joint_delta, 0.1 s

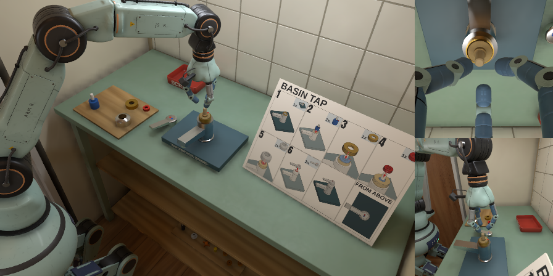R joints 28 20 73 5 77 -89, 480 -238 179, 0 0 -100, 49 87 0, 27, tips 0 -22 147, 19 11 146, -19 10 147. Torso joints 143. Base. Camera -186 -751 823, 58 43 -69, 60 -80 0

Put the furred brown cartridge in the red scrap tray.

R504504499498495497501t500500500i500500500m500500500
